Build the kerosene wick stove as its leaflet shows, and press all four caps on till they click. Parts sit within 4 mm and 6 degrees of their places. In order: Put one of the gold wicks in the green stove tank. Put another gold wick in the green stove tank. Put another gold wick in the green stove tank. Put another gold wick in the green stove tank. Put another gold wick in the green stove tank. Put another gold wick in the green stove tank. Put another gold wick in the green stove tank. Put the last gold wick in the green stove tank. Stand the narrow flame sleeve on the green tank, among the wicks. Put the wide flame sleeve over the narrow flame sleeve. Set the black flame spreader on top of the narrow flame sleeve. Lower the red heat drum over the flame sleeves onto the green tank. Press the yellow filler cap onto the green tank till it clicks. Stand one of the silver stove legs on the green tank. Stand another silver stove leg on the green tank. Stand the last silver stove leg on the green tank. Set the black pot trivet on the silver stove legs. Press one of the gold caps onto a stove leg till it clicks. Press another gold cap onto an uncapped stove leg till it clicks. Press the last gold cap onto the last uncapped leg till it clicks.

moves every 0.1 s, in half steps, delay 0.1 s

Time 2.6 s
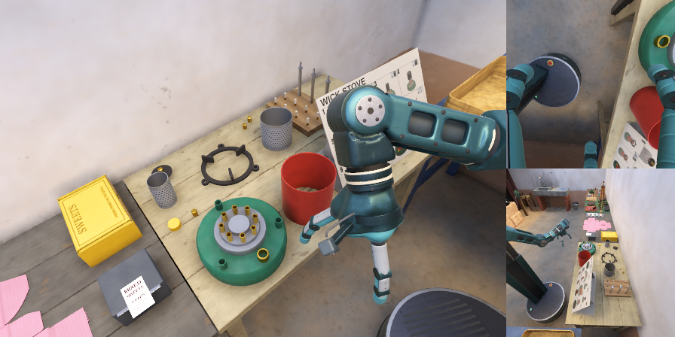C546 R534616312500600500477500597148t500416653i573542653m427542653e595570325

hold
Rt500506500i495497500m505497500
Rt500512500i490494500m510494500
Rt500511500i490494500m510494500
Rt500509500i491495500m509495500
Rt500506500i491495500m509495500
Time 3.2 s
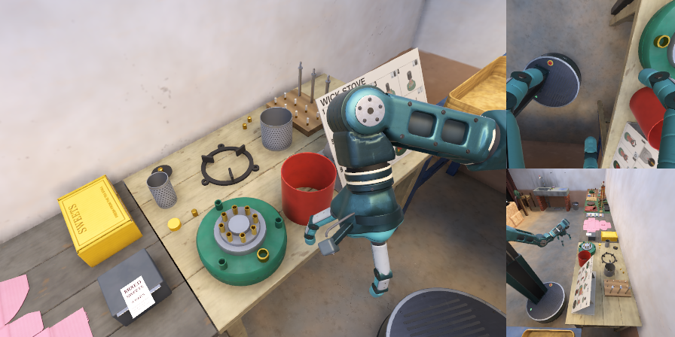C546 R534616312500600500477500597127t500428653i562536653m438536653e595570325

Rt500505500i491495500m509495500
Rt500505500i491495500m509495500
Rt500507500i491495500m509495500
Rt500508500i490494500m510494500
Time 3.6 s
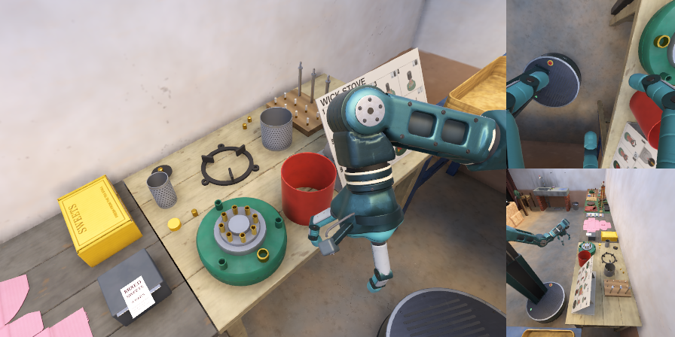C546 R534616312500600500477500597106t500435653i552530653m448530653e595570325

Rt500508500i490494500m510494500
Rt500508500i490494500m510494500
Rt500508500i490494500m510494500
Rt500508500i489494500m511494500
